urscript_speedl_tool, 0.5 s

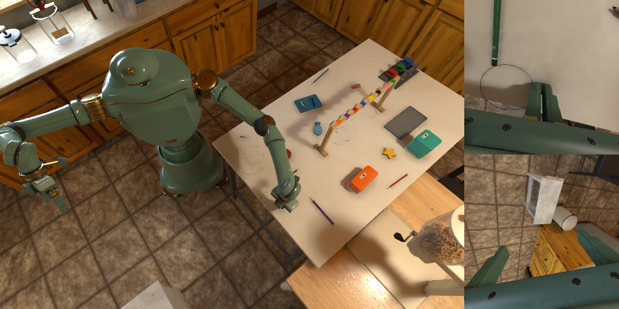R -664 843 274, 9 87 -48, 84 -33 -43, 110. L 150 1136 341, -1 100 -1, 66 0 -75, 5. Base. Camera 1153, -5 88 47, 100 6 0

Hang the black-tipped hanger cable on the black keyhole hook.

speedl(in_tool([0.000, 0.000, 0.000, 0.00, 0.00, 0.00]), a=5) # right
rq_move(0) # right
speedl(in_tool([0.050, 0.030, 0.007, -0.01, 0.00, 0.00]), a=5) # left
rq_move(221) # left
set_base([0.000, 0.000, 0.000])
